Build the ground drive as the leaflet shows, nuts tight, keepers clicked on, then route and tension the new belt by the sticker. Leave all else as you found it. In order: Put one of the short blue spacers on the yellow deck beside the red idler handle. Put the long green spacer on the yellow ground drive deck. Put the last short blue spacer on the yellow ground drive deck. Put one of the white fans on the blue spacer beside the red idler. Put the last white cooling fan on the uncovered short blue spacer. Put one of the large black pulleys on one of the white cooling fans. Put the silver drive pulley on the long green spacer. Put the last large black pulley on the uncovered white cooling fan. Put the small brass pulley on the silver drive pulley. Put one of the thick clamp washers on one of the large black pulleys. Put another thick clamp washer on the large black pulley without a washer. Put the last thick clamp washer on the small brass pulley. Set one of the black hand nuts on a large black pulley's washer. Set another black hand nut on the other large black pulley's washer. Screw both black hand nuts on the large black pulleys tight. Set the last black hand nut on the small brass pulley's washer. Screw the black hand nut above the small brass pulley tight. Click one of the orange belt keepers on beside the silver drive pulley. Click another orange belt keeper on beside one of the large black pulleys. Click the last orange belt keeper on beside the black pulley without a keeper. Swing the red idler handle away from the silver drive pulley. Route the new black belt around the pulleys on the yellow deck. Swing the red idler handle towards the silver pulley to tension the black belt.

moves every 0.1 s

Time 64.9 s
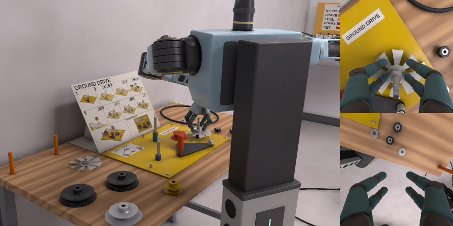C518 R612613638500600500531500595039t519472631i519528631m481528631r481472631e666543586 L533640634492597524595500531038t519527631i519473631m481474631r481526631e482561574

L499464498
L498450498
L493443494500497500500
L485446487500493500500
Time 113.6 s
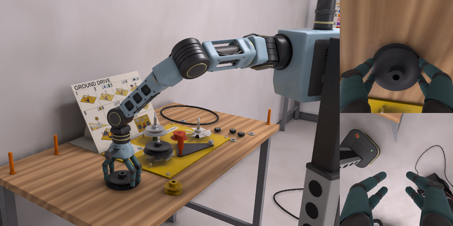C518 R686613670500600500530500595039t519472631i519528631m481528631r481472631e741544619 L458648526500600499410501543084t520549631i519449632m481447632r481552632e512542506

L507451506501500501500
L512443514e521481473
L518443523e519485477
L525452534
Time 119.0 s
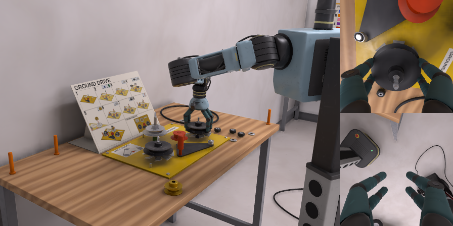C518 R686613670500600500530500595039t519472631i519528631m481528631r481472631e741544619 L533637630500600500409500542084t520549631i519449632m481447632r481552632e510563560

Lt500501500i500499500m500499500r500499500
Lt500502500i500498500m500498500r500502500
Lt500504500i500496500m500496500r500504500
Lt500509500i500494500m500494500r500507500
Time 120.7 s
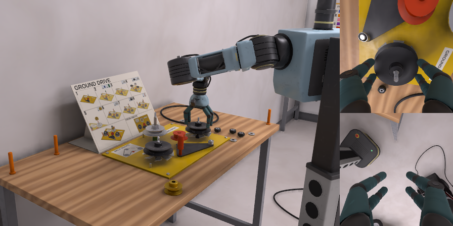C518 R686613670500600500530500595039t519472631i519528631m481528631r481472631e741544619 L533632630500600500409500543082t519548631i519450631m481449631r481549631e509561558

L493462471t500490501i500515501m500515501r500485501
L488477452t500490500i500515500m500515500r500485500
L485490438t500497499i500502499m500501499r500498499
L484495432t500499499i500501499m500500499r500500499
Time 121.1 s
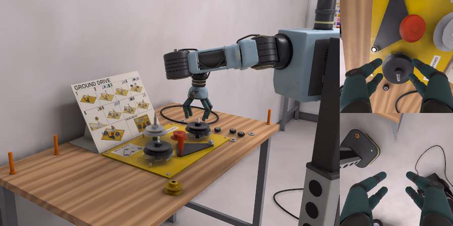C518 R686613670500600500530500595039t519472631i519528631m481528631r481472631e741544619 L530622617499600501409499542059t519539631i519464632m481462632r481535632e505554545

L484496431i500497499r500504499
L484496431
L484496432r500502500
L484496431i500499500
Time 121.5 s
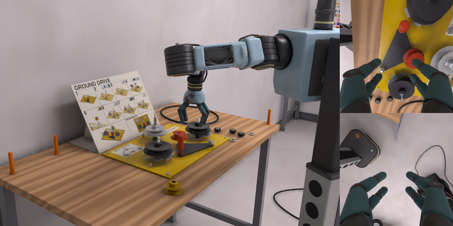C518 R686613670500600500530500595039t519472631i519528631m481528631r481472631e741544619 L524621597500600501409499542062t519539631i519461631m481460631r481539631e506546522

L484496431
L484496431
L484496431e540466446
L484495432e546469449
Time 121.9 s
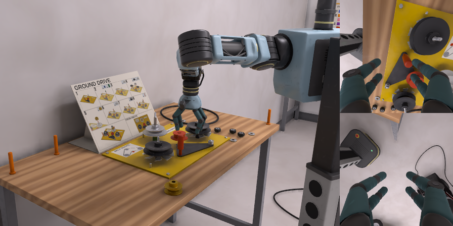C518 R686613670500600500530500595039t519472631i519528631m481528631r481472631e741544619 L518620574500600501409499543063t519539631i519461631m481460631r481540631e516534500

L484495433
L484496433
L484496432
L484496432e550478475
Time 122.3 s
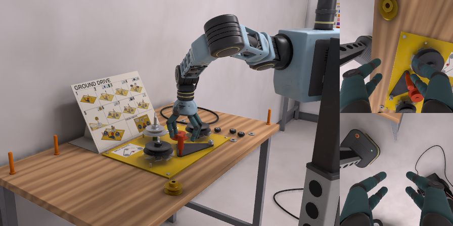C518 R686613670500600500530500595039t519472631i519528631m481528631r481472631e741544619 L511618548500600501410500543063t519539631i519461631m481460631r481540631e534524486

L484497432e547483480
L484501433e540489485
L485512437499501500500e525493492
L487525443e505491501
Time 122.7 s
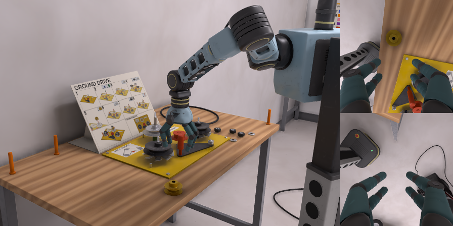C518 R686613670500600500530500595039t519472631i519528631m481528631r481472631e741544619 L506619526500600501410500543063t519539631i519461631m481460631r481540631e548519480

L489540456e481492511
L492549470e468502514
L495545483
L499535493
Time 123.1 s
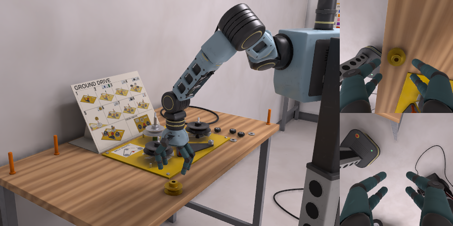C518 R686613670500600500530500595039t519472631i519528631m481528631r481472631e741544619 L502633514500600501410500543063t519539631i519460631m481460631r481540631e540519483

L500520497
hold
L501502500
hold
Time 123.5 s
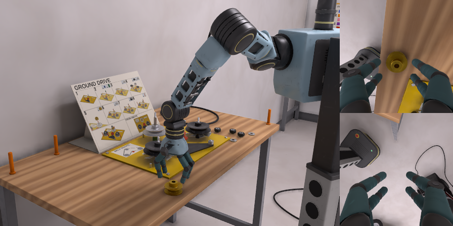C518 R686613670500600500530500595039t519472631i519528631m481528631r481472631e741544619 L502638513500600500410500543063t519539631i519460631m481460631r481540631e537521485

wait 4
L500500500
hold
hold
L500506501
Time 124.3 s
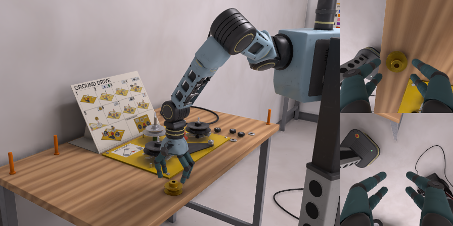C518 R686613670500600500530500595039t519472631i519528631m481528631r481472631e741544619 L502639513500600500410500543063t519539631i519460631m481460631r481540631e537522485

L500512501
L500520501
L500525500
L500524500
